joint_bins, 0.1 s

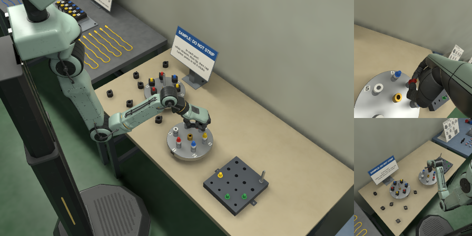R joints 17 3 122 -3 -86 4, 550 -131 1013, 2 -1 -100, 93 -36 2, 2, tips 22 40 128, 24 68 131, 8 54 76, -13 52 68. Torso joints 768. Base. Camera 41 -1093 2328, 25 60 -75, 92 -39 0

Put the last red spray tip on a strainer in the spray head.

117 124 131 122 128 137 0 128 128 128 128 128 128 128 128 128 128 128 128 128 128 128 128
